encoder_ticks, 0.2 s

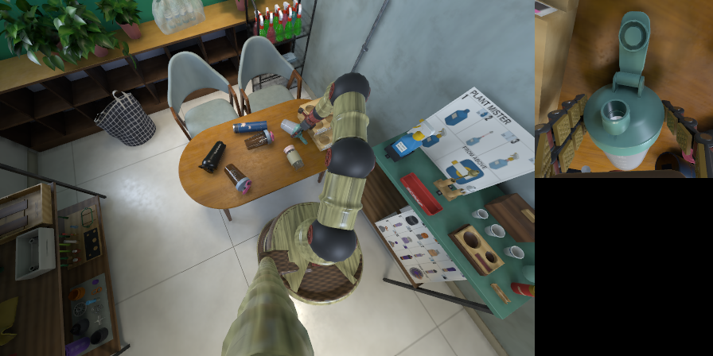R joints 15 57 22 72 50 26 75, 735 -99 47, 26 27 -93, -70 71 0, 92. Torso joints 213. Camera 36 183 1058, 35 -4 -93, -11 -99 0
2223,2691,2301,2871,2612,2339,2903,92,213

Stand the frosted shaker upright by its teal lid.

2224,2668,2297,2890,2599,2345,2916,83,213
